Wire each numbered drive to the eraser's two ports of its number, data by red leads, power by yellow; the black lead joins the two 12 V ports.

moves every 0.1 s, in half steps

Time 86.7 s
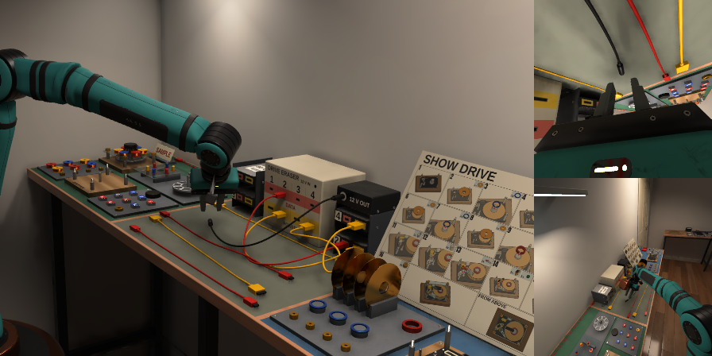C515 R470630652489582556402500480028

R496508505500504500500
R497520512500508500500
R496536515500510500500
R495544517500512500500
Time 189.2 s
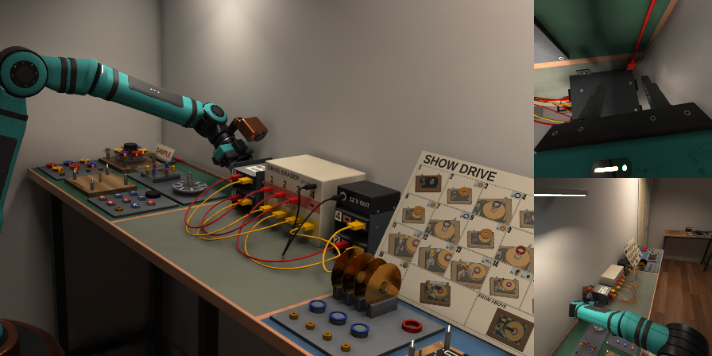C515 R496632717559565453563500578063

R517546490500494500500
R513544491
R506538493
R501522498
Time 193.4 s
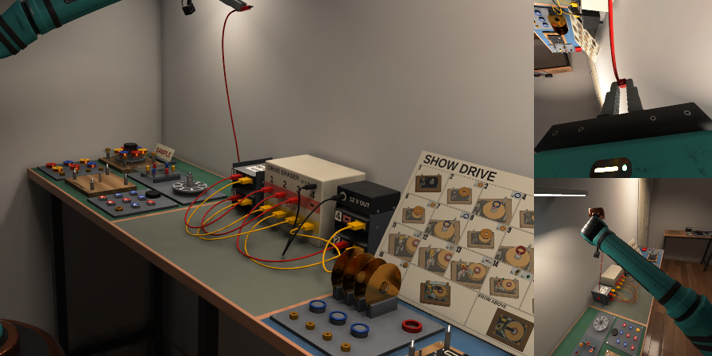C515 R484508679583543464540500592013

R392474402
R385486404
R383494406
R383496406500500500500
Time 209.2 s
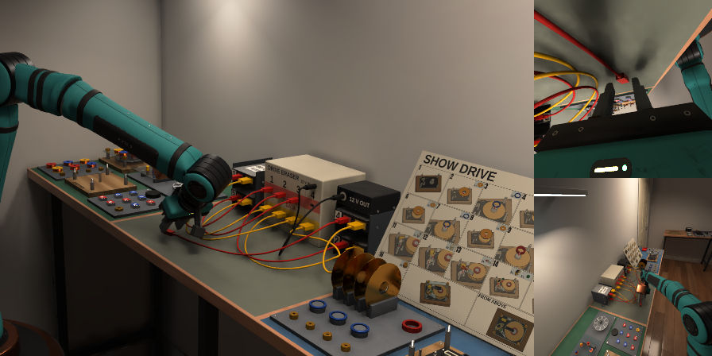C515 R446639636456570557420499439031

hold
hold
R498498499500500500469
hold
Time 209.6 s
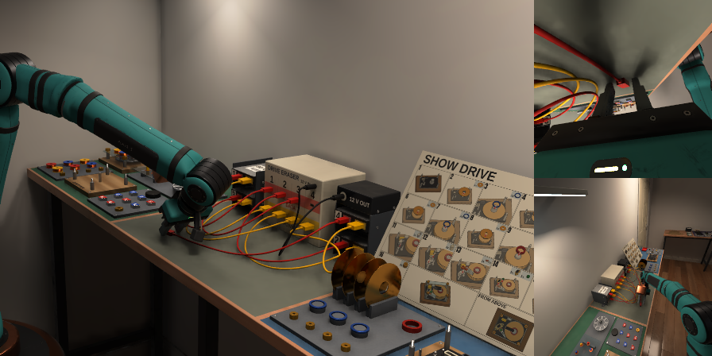C515 R446640636456570557420499439023

hold
hold
hold
hold
R498482499501506498500
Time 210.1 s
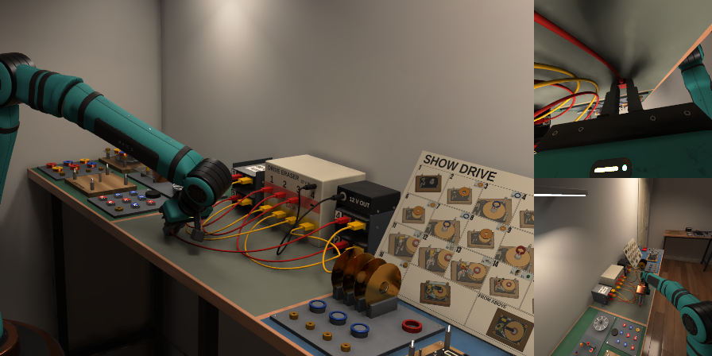C515 R446640636456570557420499439013

R501464496501512498500
R509440488501524498500
R521426477500534500500
R535424464500542500500
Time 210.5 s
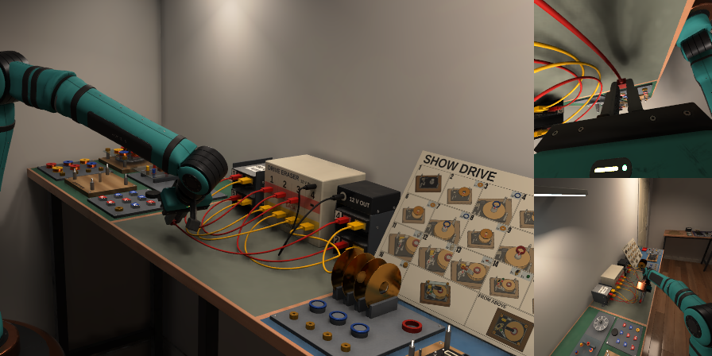C515 R449631634465570562413500451013

R544430452500546500500
R553438442501548498500
R559444437501548498500
R561446436501548498500
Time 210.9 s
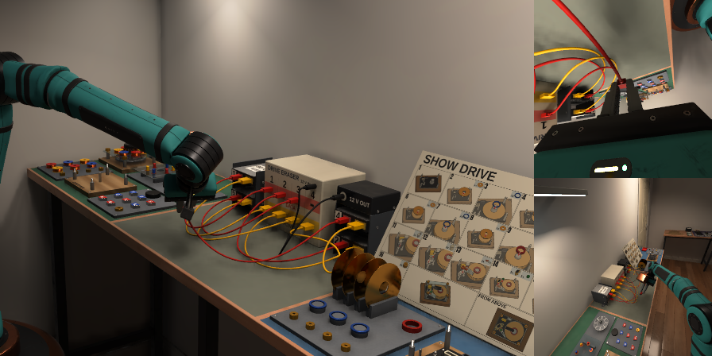C515 R458621624482570569403500476013

R561448438501548498500
R564452441501548498500
R569458446501548498500
R577464453501548498500
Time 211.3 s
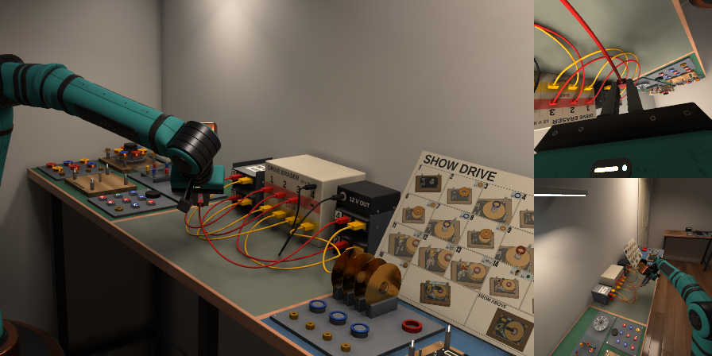C515 R469614614502570571400500503013

R584470459500548500500
R588476466500548500500
R594480474501548498500
R598486477501548498500
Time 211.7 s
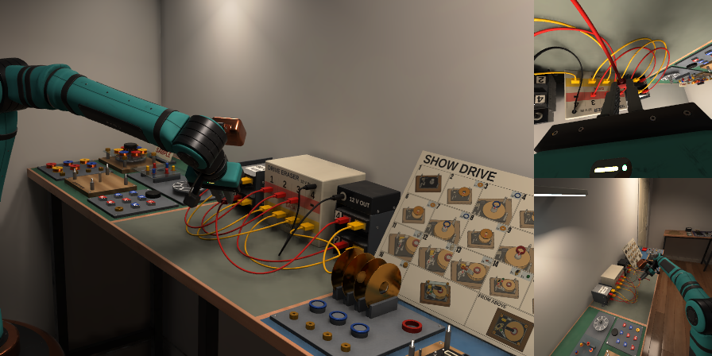C515 R483610609521570568404499529013

R599488479501548498500
R601490480499550498500
R600490484499550498500
R601494488499550498500
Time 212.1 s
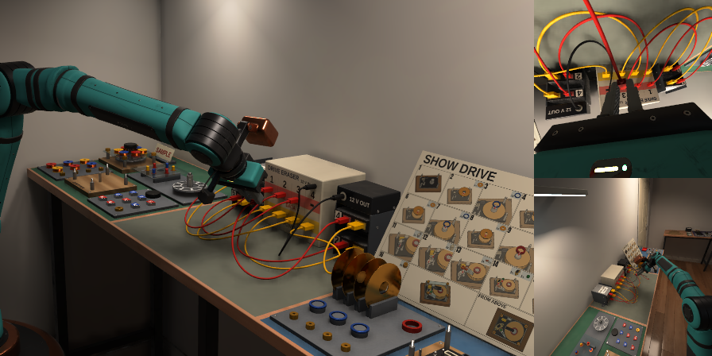C515 R500609605538570560416499554013

R601502495499548498500
R603516510499548498500
R602530528499544498500
R592536544499536498500
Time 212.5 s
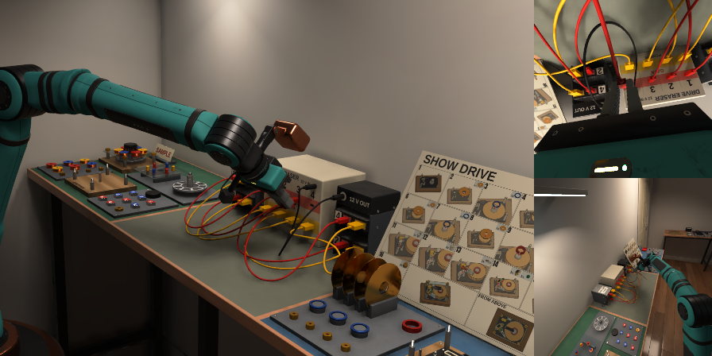C515 R517612607553570548433500574013

R579534551499526498500
R556524553
R536514551
R510506546
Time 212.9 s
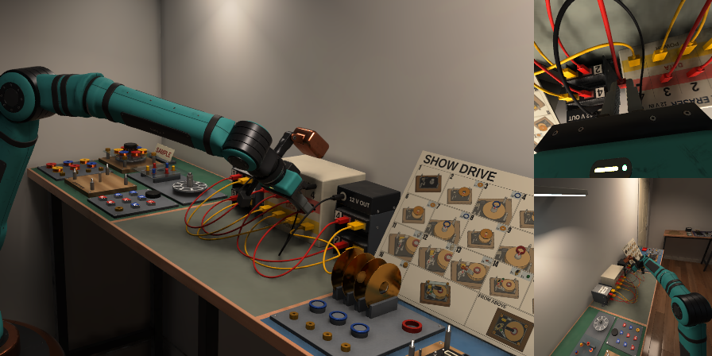C515 R527617615557570543440501580013

R491500539
R480498534
R477496529
R484498520
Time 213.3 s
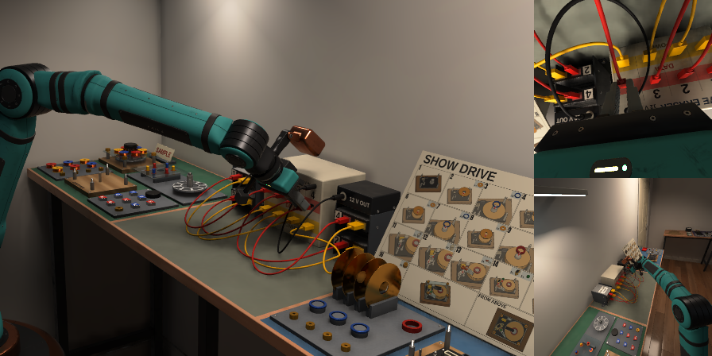C515 R525617620558570542440501580013

R489498511
hold
hold
hold
R502496501
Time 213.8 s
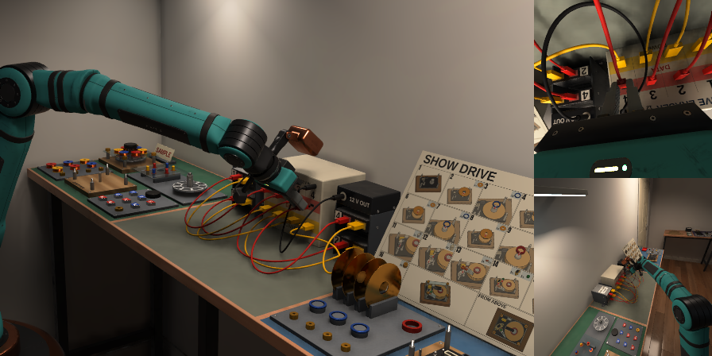C515 R524617621557570543440501580013

R505496504
R511496507502500501500
R510496509
R512498509
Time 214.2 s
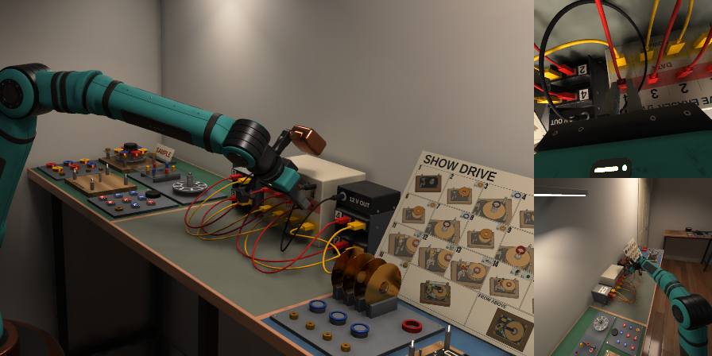C515 R526617622557570543440500580013

R511498511
R513500514
R516500517
R520502518
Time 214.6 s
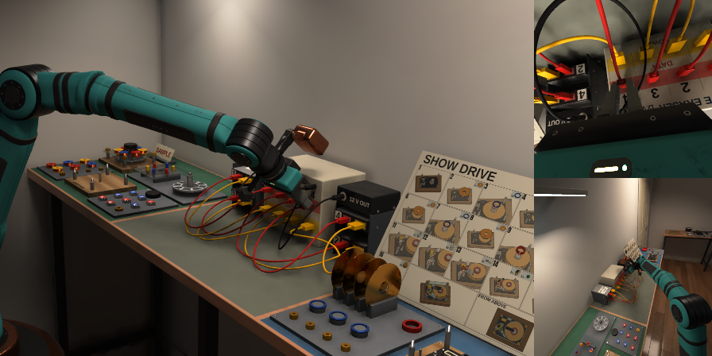C515 R527617623556570543440500580013

R518502517
hold
hold
R505502505
R497502497
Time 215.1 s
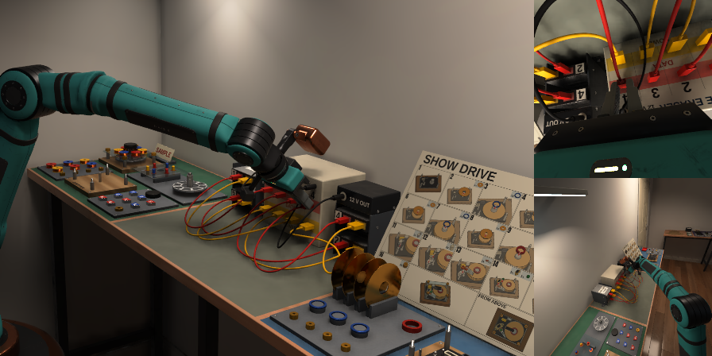C515 R528617624556571543439500580013

R495502496
R497502497501500498511
hold
R499500502
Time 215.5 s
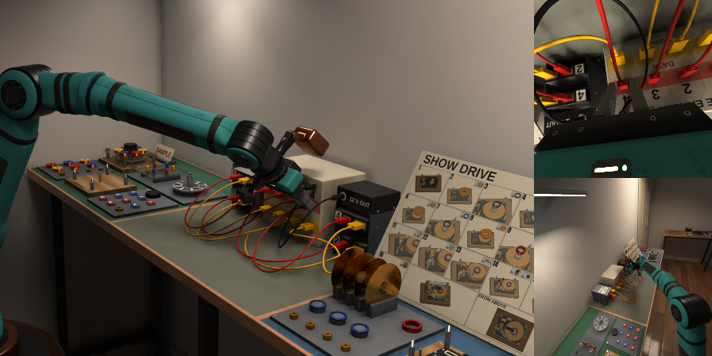C515 R528618624557570543440500580024

hold
hold
hold
hold
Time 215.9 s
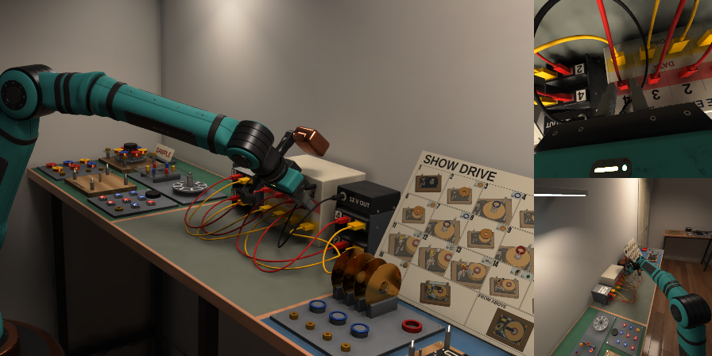C515 R528618624557570543440500580024

R486484492
R474468482
R455444467
R440424454498500499540
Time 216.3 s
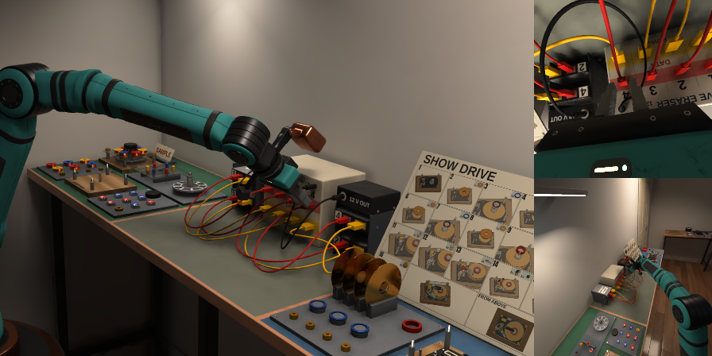C515 R525614622557570543439500580024

R427410447497502503540
R417402446495500505540
R413400447493500511540
R410400448490500514532
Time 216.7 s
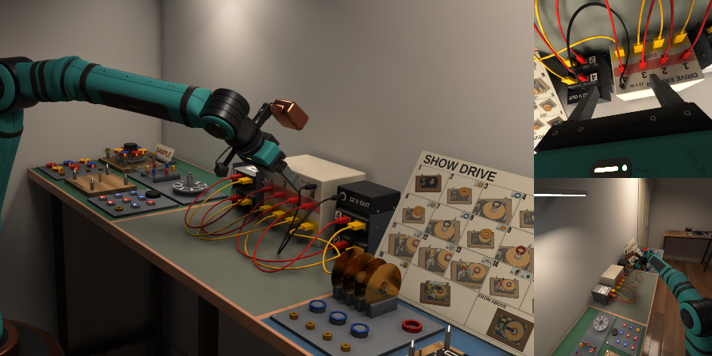C515 R512599613556572542440500580099

R413402453487500517500
R416408458487500517500
R432426467488500515500
R449446476491500512500
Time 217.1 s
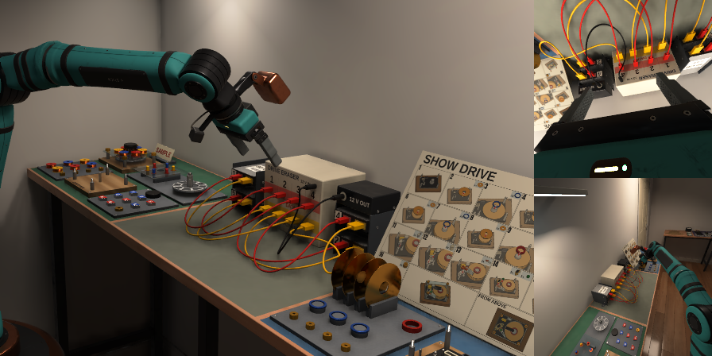C515 R499585606549579536440500580109

R471468486
hold
R494494498499500502500
hold
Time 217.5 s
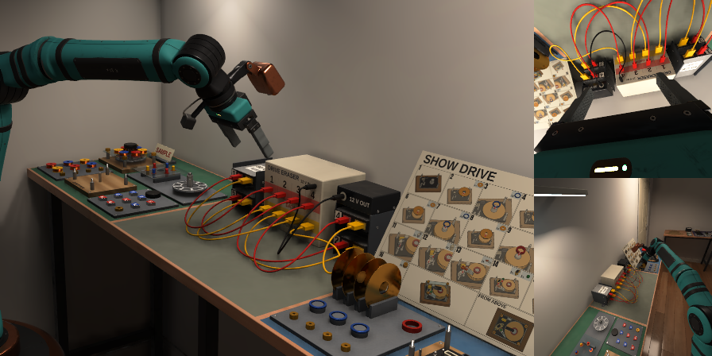C515 R496581604546582534440500580109

hold
R496496499
hold
hold
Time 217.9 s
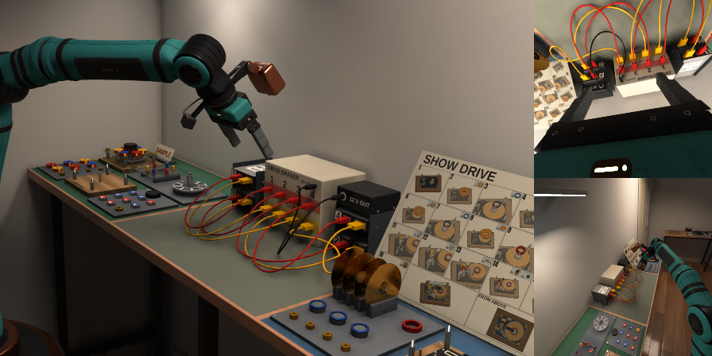C515 R496581604546582534440500580109

hold
hold
hold
hold
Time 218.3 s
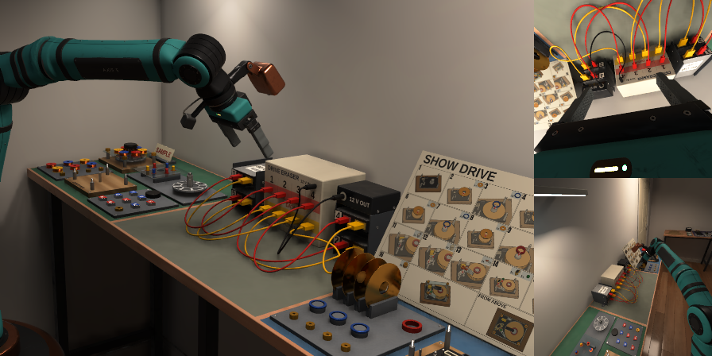C515 R496581604546582534440500580109

done
